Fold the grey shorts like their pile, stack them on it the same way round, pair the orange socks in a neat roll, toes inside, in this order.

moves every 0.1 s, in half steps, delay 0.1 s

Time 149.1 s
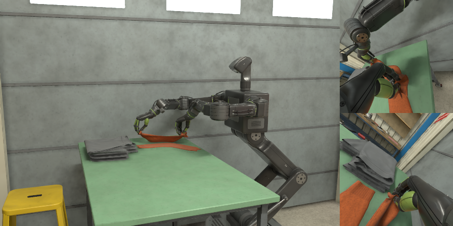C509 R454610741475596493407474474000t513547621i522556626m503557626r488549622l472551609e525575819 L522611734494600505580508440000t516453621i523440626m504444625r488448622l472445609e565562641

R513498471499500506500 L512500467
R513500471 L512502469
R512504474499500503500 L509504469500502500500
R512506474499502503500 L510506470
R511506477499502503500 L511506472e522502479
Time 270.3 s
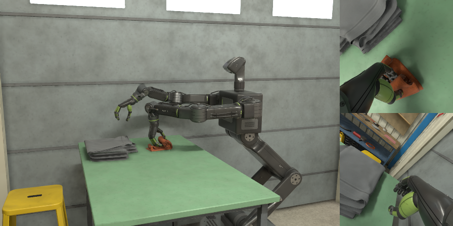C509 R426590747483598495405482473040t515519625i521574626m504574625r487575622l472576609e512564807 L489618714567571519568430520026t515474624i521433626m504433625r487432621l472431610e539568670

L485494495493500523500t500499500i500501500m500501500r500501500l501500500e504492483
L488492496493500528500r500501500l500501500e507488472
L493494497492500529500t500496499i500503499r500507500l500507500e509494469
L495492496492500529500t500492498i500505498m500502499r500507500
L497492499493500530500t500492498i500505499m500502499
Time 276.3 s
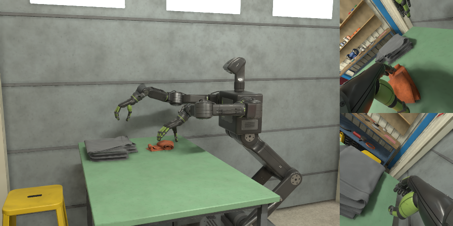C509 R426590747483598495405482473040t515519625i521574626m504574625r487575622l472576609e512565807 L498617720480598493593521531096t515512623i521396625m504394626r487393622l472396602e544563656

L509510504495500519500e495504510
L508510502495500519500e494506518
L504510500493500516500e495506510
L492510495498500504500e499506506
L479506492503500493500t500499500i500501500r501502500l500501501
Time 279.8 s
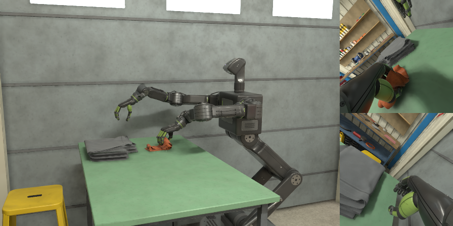C509 R426590747483598495405482473040t515519625i521574626m504574625r487575622l472576609e512565806 L491622718473596491591528531018t516466623i521433625m504432625r487434622l473433609e544566657

Lt499502501m500501500r500503499l500502500
Lt499502501l500502500
hold
Lt500501500r500502500
Ll500501500
Li500500501
hold
L502496499t500501500i500499500r500499500l500499500
L502492499501500497500t499504501i500498500m500498501r500496500l500495500
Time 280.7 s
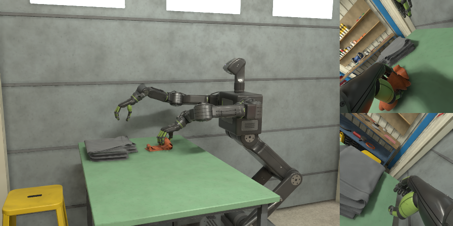C509 R426590747483598495405482473040t515519625i521574626m504574625r487575622l472576609e512565806 L491622718473596491591528531023t516471624i521433625m504433625r487437622l473436609e544566656

L502486499501500494500t499506500i500497500m500497500r500493500l500492500
L500482500503500493500i500497500m500497500r500493500l500492500
L499482498504500491500t500502500i500499500m500499500r500497500l500497500
L501482497504500491500i500501500
L501480497503500489500t500496500r500506500l500506500
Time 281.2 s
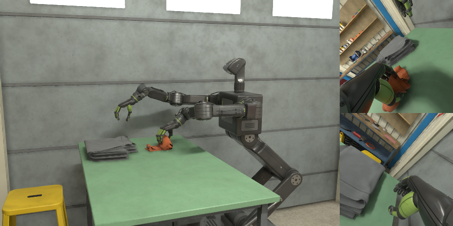C509 R426590747483598495405482473040t515519625i521574626m504574625r487575622l472576609e512565806 L491619718480598493593521532031t515477624i521430625m504430625r487430622l473428609e544563655

L499478498504500488500t501489498i500505499m500502499
L499476498507500484500t501484496i500507498m500504499
L499478498508500479500t501489497r500502500l500502500
L499476498509500476500t500496499i500502500r500502500l500502500
L499476498509500476500t500501501l500502500
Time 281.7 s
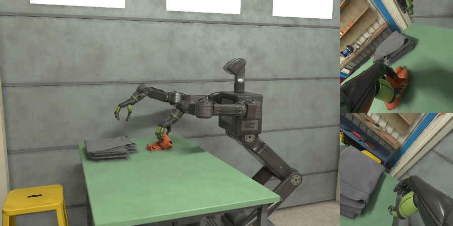C509 R426590747483598495405482473040t515519625i521574626m504574625r487575622l472576609e512565806 L491613718498600499595502532015t516464622i521436624m504433624r487436622l472434609e545561654

L498476497509500476500t500503501i500500501r500502500
L499476498508500474500t500503501r500502500l500502500
L499476498508500474500r500502500e498486508
L499478498509500473500t500501501m500501501
L499478498510500475500t500501501r500502499
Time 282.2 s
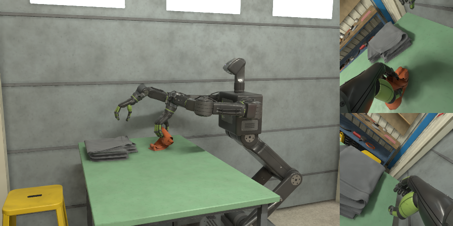C509 R426590747483598495405482473040t515519625i521574626m504574625r487575622l472576609e512565807 L491607718522597507592477532019t515469624i521435625m504434625r487438622l472437609e544558656

L502478499509500476500l500501500
L502480499509500476500m500501500r500502500l500502500
L502482499509500476500
L502484499507500477500
L503484498506500480500
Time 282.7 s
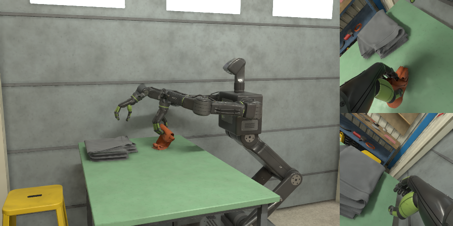C509 R426590747483598495405482473040t515519625i521574626m504574625r487575622l472576609e512565807 L491602718544589515584454529019t515470625i521436625m504435625r487440622l472439609e543558660

L503486498506500482500
L503488498505500485500
L502490499504500491500
L502494499501500494500
hold
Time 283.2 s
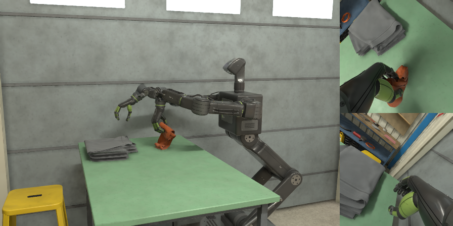C509 R426590747483598495405482473040t515519625i521574626m504574625r487575622l472576609e512565807 L492600718554582518578443527019t515470625i521436625m504435625r487440622l472439609e541558664

hold
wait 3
L504502500
L507506500502498499500
L508508502502498496500
L508510502502498496500
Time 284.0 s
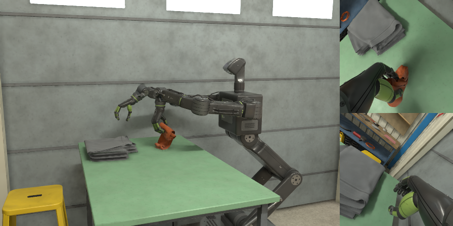C509 R426590747483598495405482473040t515519625i521574626m504574625r487575622l472576609e512565807 L492601718555581519577442527019t515470625i521436625m504435625r487440622l472439609e541559664

L509512504502498496500
L509512504501498494500
L509512504501498494500
L509514504502498496500
L512514504502498496500
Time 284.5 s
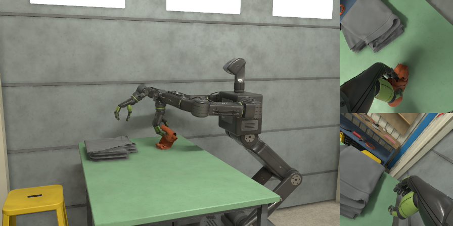C509 R426590747483598495405482473040t515519625i521574626m504574625r487575622l472576609e512565807 L494604720558578522574438527019t515470625i521436625m504435625r487440622l472439609e541561663

L512514504501496494500
L510516505503496493500
L509516506504494491500
L509516506504492491500
L510516505504492491500
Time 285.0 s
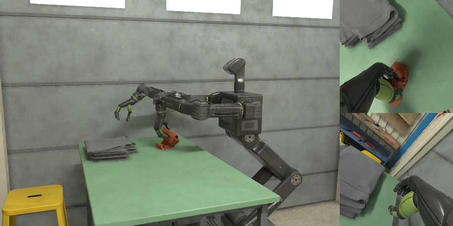C509 R426590747483598495405482473040t515519625i521574626m504574625r487575622l472576609e512565807 L497609722562574526568433529019t515470625i521436625m504435625r487440622l472439609e541565664

L510516505505494492500
L509516506505494492500
L506514506505492492500
L506514506505492492500e499506503
L506514506503492493500
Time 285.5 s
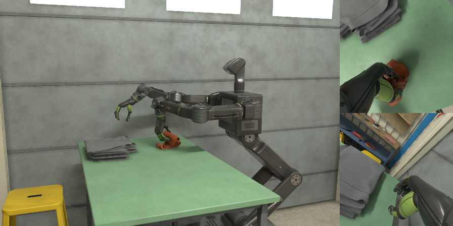C509 R426590747483598495405482473040t515519625i521574626m504574625r487575622l472576609e512565807 L498614724566568534560426530019t515470625i521436625m504435625r487440622l472439609e541569665

L506514506503492493500
L504512507504492495500
L503512505502492496500
L502508503502494496500
L504508502502496496500
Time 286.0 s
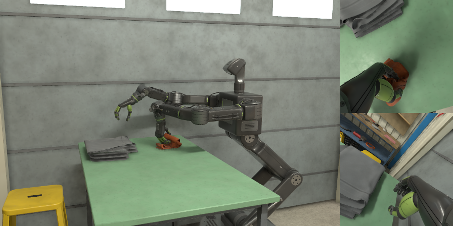C509 R426590747483598495405482473040t515519625i521574626m504574625r487575622l472576609e512566806 L499617726566563540554423533019t515470625i521436625m504435625r487440622l472439609e540571665

Lr500501500
hold
L502498499
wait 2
L498496497495498508500
L495494496491498515500t500502500i500499500m500499500r500496500l500496500
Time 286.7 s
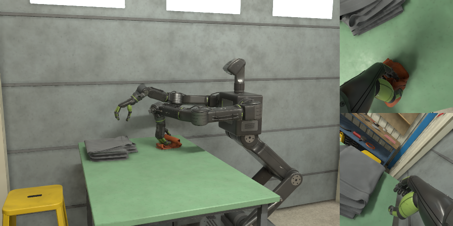C509 R426590747483598495405482473040t515519625i521574626m504574625r487575622l472576609e512566806 L499618726566563541553422533019t515470625i521436625m504435625r487441622l472439609e540571665

L497492495489498516500t500504500i500497500m500497500r500492500l500492500
L500494496489498516500t500506500i500495500m500495500r500491499l500491500
L498494497490498518500r500493500l500493500
L497494495490498518500t500505500i500496500m500496500r500494500l500494500
L497494495486498520500t500504500i500496500m500497500r500495500l500495500
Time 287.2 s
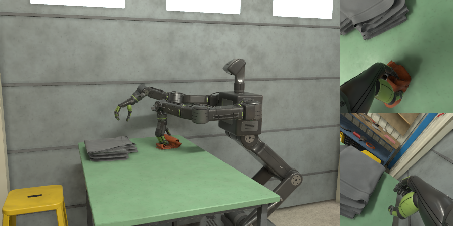C509 R426590747483598495405482473040t515519625i521574626m504574625r487575622l472576609e512566806 L497618725554576535564435541030t515476625i521431625m504430625r487431622l472429609e541568663

L497492495484496524500m500497500
L500492496484496524500t500502500
L500492496486496520500t500502500i500498500m500498500r500498500l500499500
L500492496488498519500i500499500m500499500
L500492496489498516500
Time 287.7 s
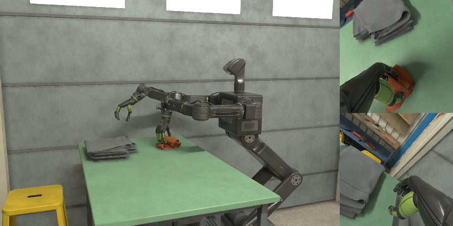C509 R426590747483598495405482473040t515519625i521574626m504574625r487575622l472576609e512566806 L495617724536590525574456551039t515480625i521426625m504426625r487426622l472424609e542564661

L501492497489498516500
L502490499487498517500
L502492499487498517500
L502492499487498517500l500499500e498484508
L503490501486498520500e500478507
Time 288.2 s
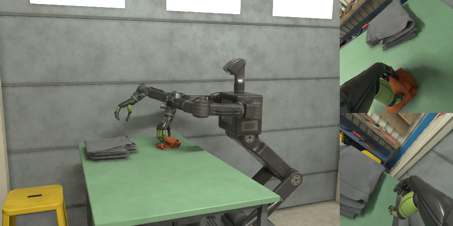C509 R426590747483598495405482473040t515519625i521574626m504574625r487575622l472576609e512565806 L494616723521597515578474557039t515480625i521426625m504426625r487425622l472424609e542560662

L506490501486500523500
L506492501484500524500
L504490500483500522500
L504494500490500513500
hold
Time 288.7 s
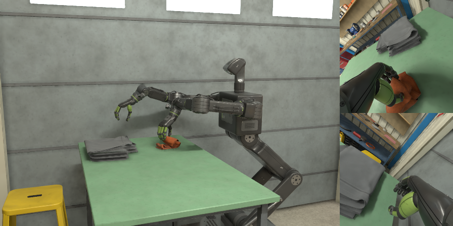C509 R426590747483598495405482473040t515519625i521574626m504574625r487575622l472576609e512565806 L494614722501600501581499559039t515481625i521426625m504426625r487425622l472423609e541556665

L502498499
L501498497500500500500
Lt500502500i500498500m500498500r500498500l500498500
L501498497500498500500
L501498497500496500500t500504500i500496500m500496500r500496500l500496500
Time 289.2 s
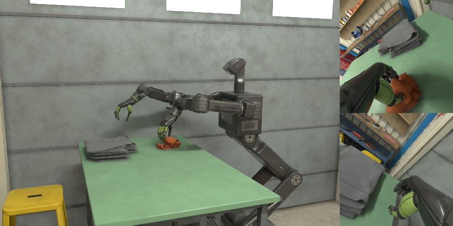C509 R426590747483598495405482473040t515519625i521574626m504574625r487575622l472576609e512565806 L493614722500600500581500559041t515481625i521425625m504425625r487424622l472422609e541556665

L501498497500496500500
L501498497498496501500t500504500i500496500m500496500r500497500l501497500
L502496496496496505500
L502494496494498509500t500503500i500497500m500497500r500497500l500497500
L501494497493498511500
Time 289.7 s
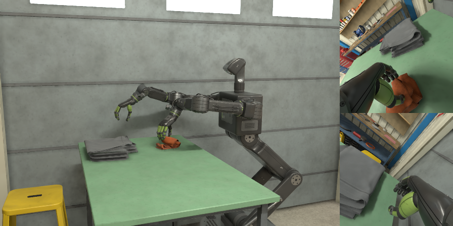C509 R426590747483598495405482473040t515519625i521574626m504574625r487575622l472576609e512565806 L493614722498600498578503562051t515486625i521420625m504420625r487420621l473418609e541556667

L501494497491498512500t500502500i500498500m500498500r501498500l500498500
L503494498490500513500
L506492501488500515500r500499500l500499500
L506492501488500515500t500501500i500499500
L506492501490500513500
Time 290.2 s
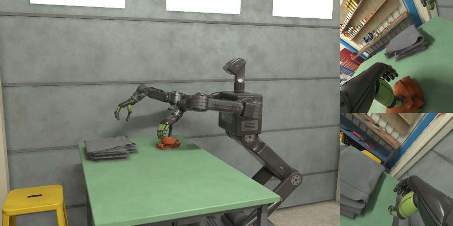C509 R426590747483598495405482473040t515519625i521574626m504574625r487575622l472576609e512565806 L493612721486598488577519561056t515488625i521418625m504418625r488417621l472415609e540554670

L504494500494500509500
L503498498498500504500
hold
hold
hold
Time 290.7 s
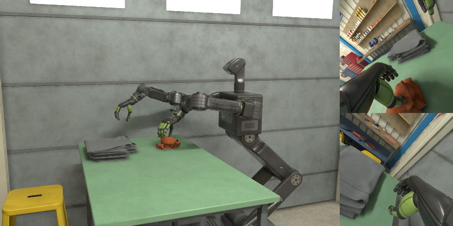C509 R426590747483598495405482473040t515519625i521574626m504574625r487575622l472576609e512565806 L493612721480597484576525560057t515489625i521417625m504418625r487417621l472414609e540554672

hold
L506496501499500503500t500497500i500502500m500501500r500506500l500507500
L508496502496500505500t501490499i500506500m500503499
L509496504494498506500t500495500i500505500m500505500l500504500
L509498506496498505500t500496500i500505500m500505500r500504500l500504500e498494515
L508498505500500500500t500498500i500505500m500504500l500503500
L507500500503500498500t500496500i500505500m500505500r500505500l500504500
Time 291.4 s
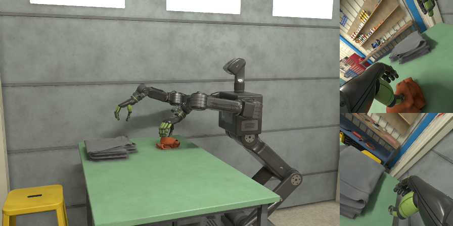C509 R426590747483598495405482473040t515519625i521574626m504574625r487575622l472576609e512565806 L494611722477595481574530560044t515482624i521424625m504423625r487424622l472423609e539553674

L509500499504500495500t500496500i500505500m500505500r500504500l500504500
L507500500505500492500t500496500m500505500l500503500
L503500498512500485500t500492499i500504500m500502500r500504500l500505500
L500500496520500479500t499500500i501500500r500501500l500501500
L497500495522502475500t500501500i500499500r500499500l500499500
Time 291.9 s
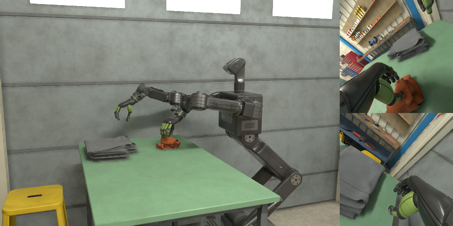C509 R426590747483598495405482473040t515519625i521574626m504574625r487575622l472576609e512565806 L495612723486598488576518562030t515475624i521431625m504429625r487430622l472429609e540554670

L496500493521502473500i500499500
L498502492521502473500r500499500
L499502494522502475500
L499502494522502475500
L499504494521502473500t500503500i500498500m500498500r500498500l500497500
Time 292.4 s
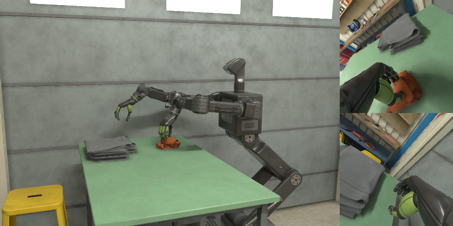C509 R426590747483598495405482473040t515519625i521574626m504574625r487575622l472576609e512565806 L495613722511599509578486561033t515477624i521430625m504429625r487429622l472427609e542558663

L499504494519504474500e503510489
L500504496518506475500t500504500i500496500m500496500r500496500l500496500
L501502494517506478500
L502502496519506477500t500504500i500495500m500496500r500496500l501496500
L502502496518508475500i500497500r500497500
